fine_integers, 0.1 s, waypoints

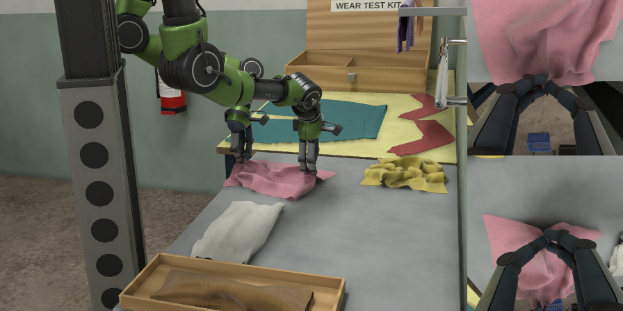R 398 64 854, 0 0 -100, -46 -89 0, 0, tips 0 -4 145, 12 7 145, -12 7 147. L 224 189 853, 1 1 -100, -49 -87 -1, 0, tips 0 7 145, 12 -6 146, -12 -5 146. Base. Camera 130 -1335 1405, 4 94 -34, 100 -6 -5
39847,6379,85356,-30487,7500,-50,0,0,-414,14522,1151,678,14541,-1151,714,14655,22417,18901,85308,-30250,7975,-57,0,0,662,14534,1151,-577,14635,-1152,-489,14638,0,0,0

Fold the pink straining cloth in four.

40456,3681,89366,-30274,8400,-27,0,0,1797,13197,1151,-740,13849,-1152,-1142,13790,23309,18857,89341,-29857,8802,-279,17,0,-1566,13284,1151,1113,13801,-1151,1196,13760,-2,1,1
